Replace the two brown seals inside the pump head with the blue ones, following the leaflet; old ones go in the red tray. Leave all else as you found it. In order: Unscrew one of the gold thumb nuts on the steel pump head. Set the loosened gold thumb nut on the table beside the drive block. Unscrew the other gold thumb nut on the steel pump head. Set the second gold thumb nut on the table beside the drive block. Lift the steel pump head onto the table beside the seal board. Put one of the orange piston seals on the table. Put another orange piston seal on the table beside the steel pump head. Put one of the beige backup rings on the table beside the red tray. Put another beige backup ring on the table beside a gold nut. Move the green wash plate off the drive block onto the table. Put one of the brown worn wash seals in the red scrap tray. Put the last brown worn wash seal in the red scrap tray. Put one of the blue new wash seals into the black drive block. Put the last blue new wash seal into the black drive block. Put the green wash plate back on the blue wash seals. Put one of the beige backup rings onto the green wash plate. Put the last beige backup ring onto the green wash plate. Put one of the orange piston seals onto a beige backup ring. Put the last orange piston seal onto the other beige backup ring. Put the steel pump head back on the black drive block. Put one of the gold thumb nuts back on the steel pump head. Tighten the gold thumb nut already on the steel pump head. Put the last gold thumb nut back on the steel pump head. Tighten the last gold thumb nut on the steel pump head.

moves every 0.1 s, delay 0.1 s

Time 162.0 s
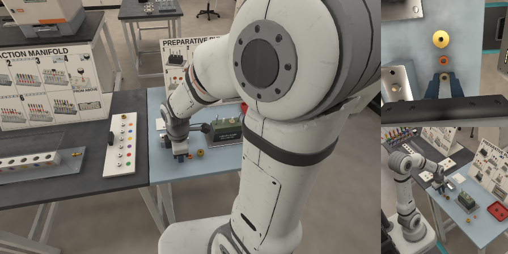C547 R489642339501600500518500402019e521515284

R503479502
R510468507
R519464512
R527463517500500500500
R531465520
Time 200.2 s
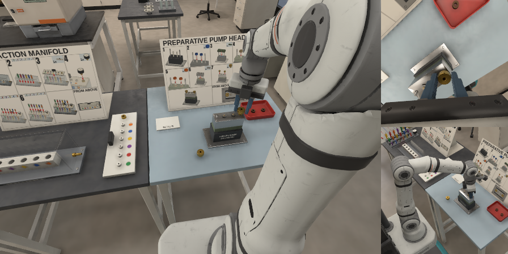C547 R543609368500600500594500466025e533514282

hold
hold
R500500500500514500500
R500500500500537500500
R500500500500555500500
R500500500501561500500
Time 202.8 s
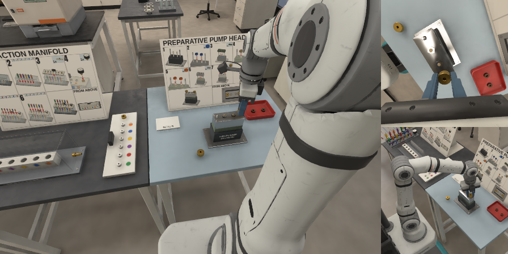C547 R543610368500600499543501591024e533514283

R501500500501562499500
R501500500501562499500
R501500500501549499500
R501500500501525499500
hold
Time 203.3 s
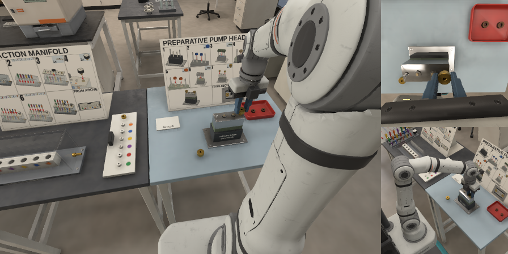C547 R543610368500600500599500515024e533514283

hold
R501500500500500500510
R501500500500500500506
hold
hold
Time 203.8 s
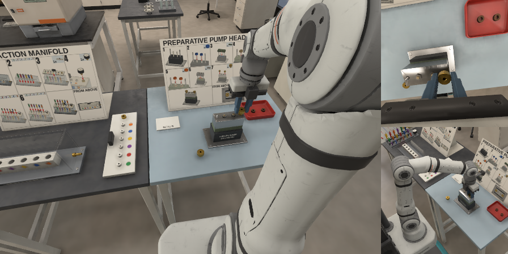C547 R543610368500600500599500513030e533514283

R499499500500496499500
R500499500500475499500
R500500500500452500500
R500500500499440500500
R500500500499438500500
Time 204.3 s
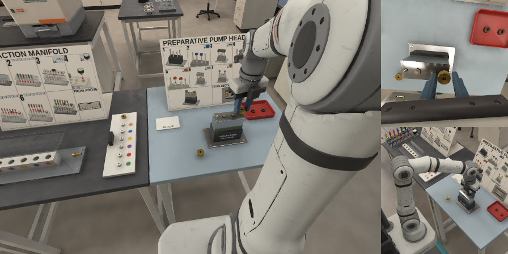C547 R543610368500600500584500555030e533514283

R500500500499438500500
R500500500500438500500
R500500500500438500500
R500500499499438500500
R500500500499438500500
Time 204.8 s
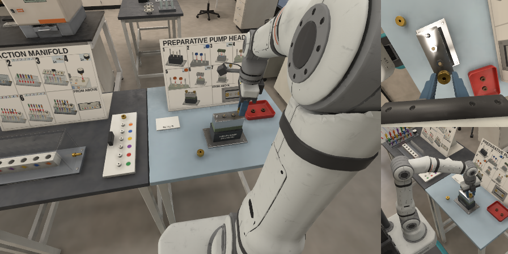C547 R543610368500600501488500599030e533514283

R500500500499438500500
R500499500499438500500
R500499500499438500500
R500500500500438500500
R500500500500438500500
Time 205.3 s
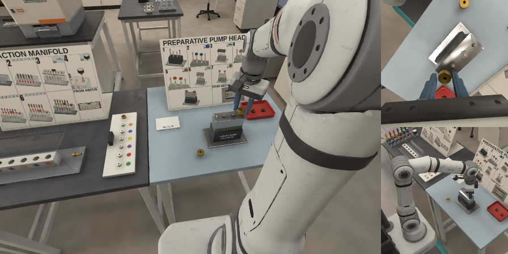C547 R543609368500600500406500533030e533514283

R500500500500438500500
R500500500499438499500
R500500500499438499500
R500500500499438500500
R500500500499438500500
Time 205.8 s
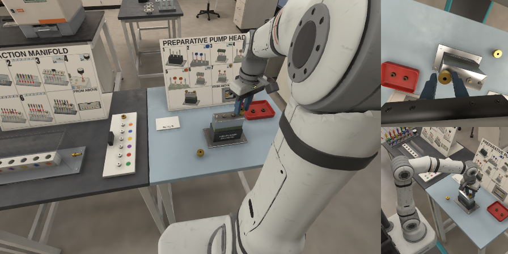C547 R543609368500600500429500430030e533514283

R500500500500438500500
R500499500500437500500
R500499499500438500500
R500500500499438500500
R500500500499438500500
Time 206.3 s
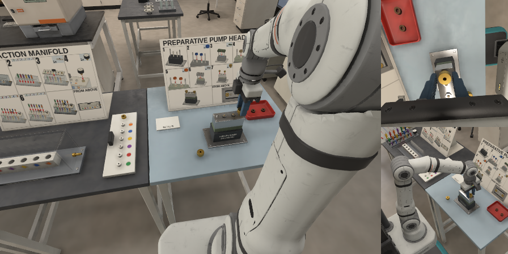C547 R543609368500600500531500405030e533514283

R500500500500438500500
R500500500500442500490
R500500499500462500500
R500500500
R500500500500498500500
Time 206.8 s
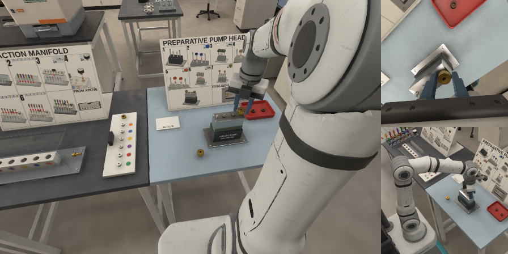C547 R543610368500600500594500465025e533514282

hold
hold
R500499500500504500500
R500499500500525500500
R500499500501547500500
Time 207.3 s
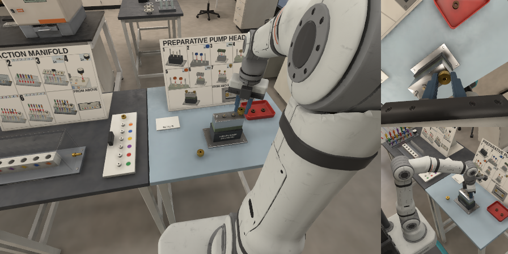C547 R543610368500600500588500453024e533514283

R500499500501559500500
R500499500501562500500
R500499500500562500500
R500499500501562500500
R500500500501562500500
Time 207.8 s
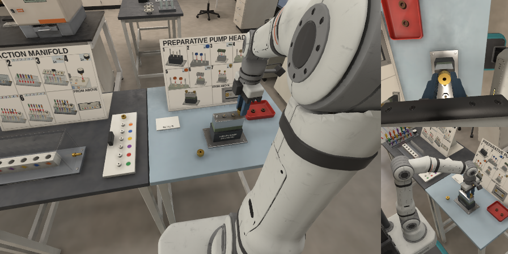C547 R543610368501600500499500400024e533514283

R500500500501563500500
R500500500501563500500
R500500500501562500500
R500500500501562500500
R500500501501562500500
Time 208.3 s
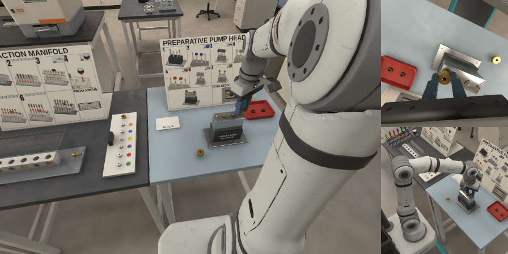C547 R543610368500600499410500457024e533514283

R500500501501562500500
R501500501502562500500
R501500501502562500500
R501500501501562500500
R501500501500562500500
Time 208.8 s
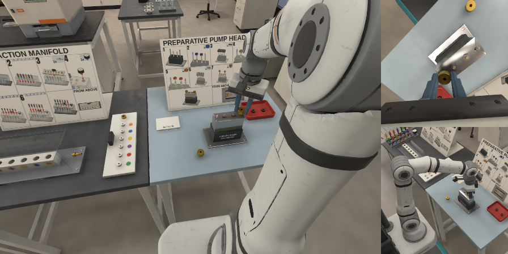C547 R543610368500600500422500562024e533514283

R501500501501563500500
R501500500501563500500
R501500500501562500500
R501500500501562500500
R501500500501562500500
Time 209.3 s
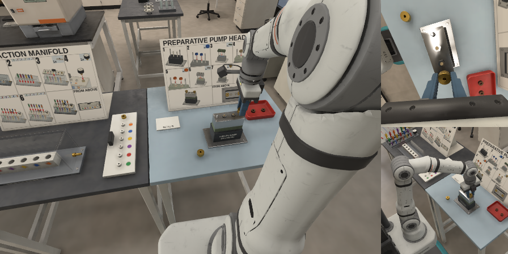C547 R543610368500600500521500598024e533514283

R501500500501562500500
R501500500501562500500
R501500500501562499500
R501500500501558499500
R501500500501538499500
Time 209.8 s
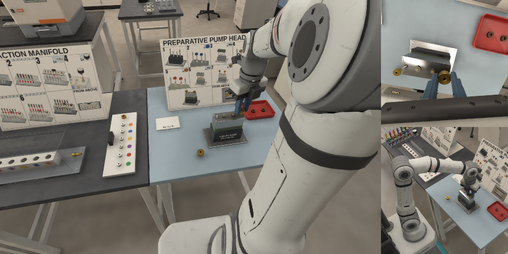C547 R543610368500600500597500526024e533514283

hold
R501500500500503500500
R501500500500500500500
hold
R500500500500500500500
hold
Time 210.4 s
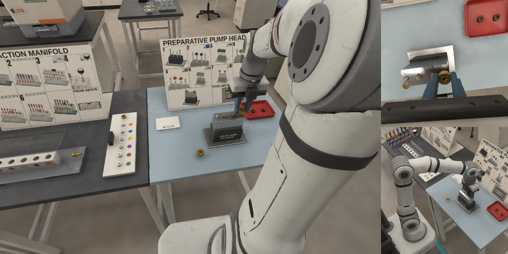C547 R542610368500600500599500512024e533514283

hold
hold
R500500500500500500510
R500500500500500500506
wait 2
R500500500500498500500
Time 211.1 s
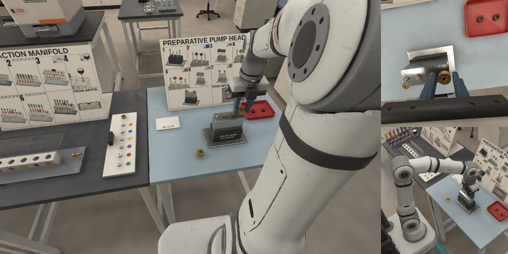C547 R542610368500600500599500512030e533514283

R501500500500479500500
R501499500500456499500
R500499500499442499500
R499499500499438500500
R500500500499438500500
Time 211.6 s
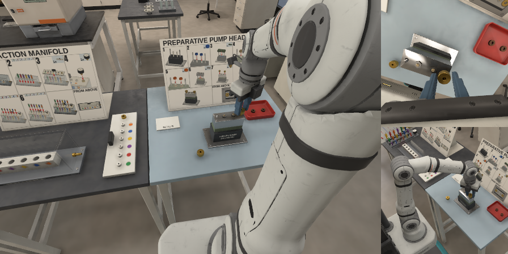C547 R543610368501600500565500576030e533514283

R501500500500438500500
R500500499499438500500
R500500500499438500500
R500500500499438500500
R500500500500438500500
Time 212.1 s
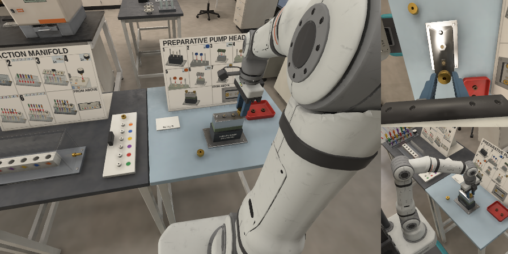C547 R543610368500600500461500592030e533514283

R500500500499437500500
R500500500499437500500
R500500500499438500500
R500500500500438500500
R500499500500438500500
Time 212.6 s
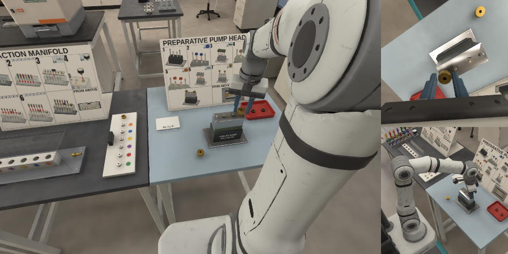C547 R543610368500600500400500505030e533514283

R500500500499438500500
R500500500499438499500
R500500500500438499500
R500499499500438500500
R500499499499438500500
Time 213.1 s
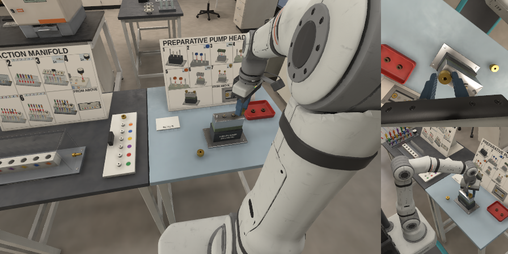C547 R543610368500600500452500412030e533514283

R500500500499438500500
R500500501499438500500
R500500500500438500500
R500500500500438500500
R500500500500438500500
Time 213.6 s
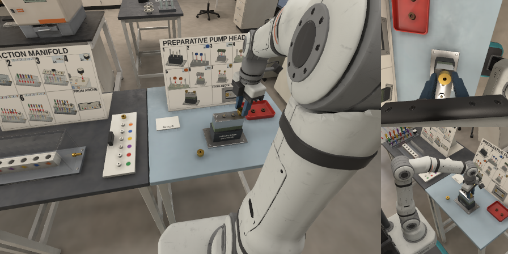C547 R543610368500600500557500418030e533514283

R500500500499439500490
R500500500500458500500
R500500500500481500500
hold
R500500500500502500500
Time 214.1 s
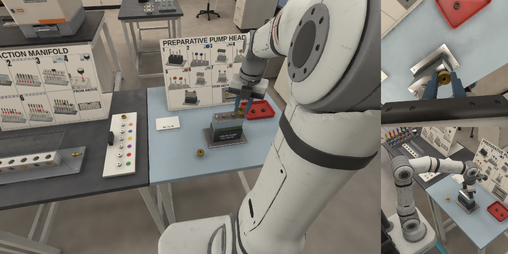C547 R543610368500600500594500466024e533514283

R500500500500521500500
R500500500500544500500
R500500500501558500500
R500500500501562500500
R500500500501562500500
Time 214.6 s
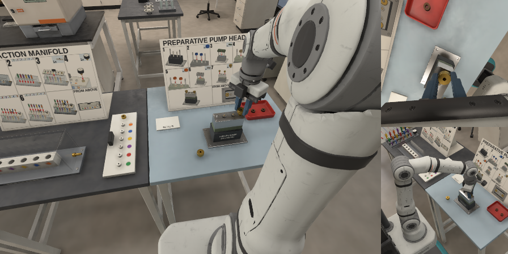C547 R543610368500600500546500411024e533514283

R500500500501562500500
R500500500501562500500
R500500500501562500500
R500500500501562500500
R500500501501562500500
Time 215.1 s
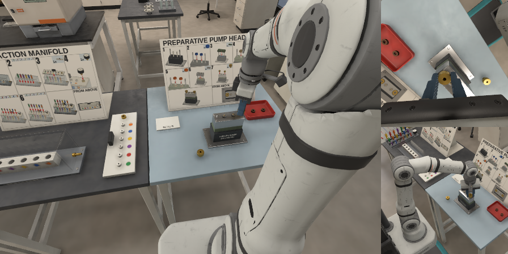C547 R543610368500600499441500420024e533514283

R500500501501562500500
R500500501501562500500
R500500501502562500500
R500500501502563499500
R501500501501563499500
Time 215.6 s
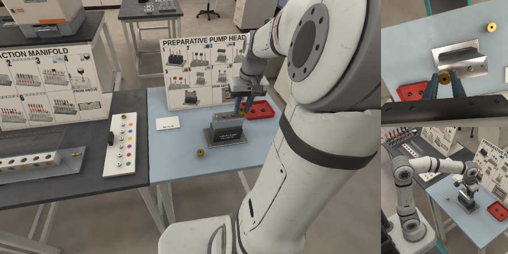C547 R542610368500600500402500518024e533514283

R501500501501562500500
R501500501501562500500
R501500501501562500500
R501500501501562500500
R501500501501562500500
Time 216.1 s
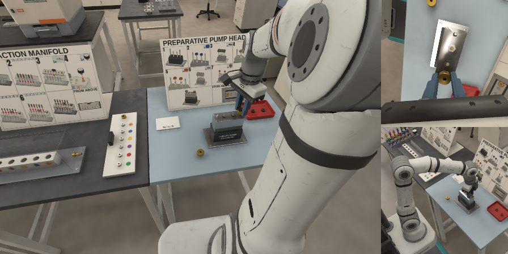C547 R542610368500600499473501596024e533515283

R501500500501562500500
R501500500501562500500
R501500500501562499500
R501500500501563499500
R501500500501563499500
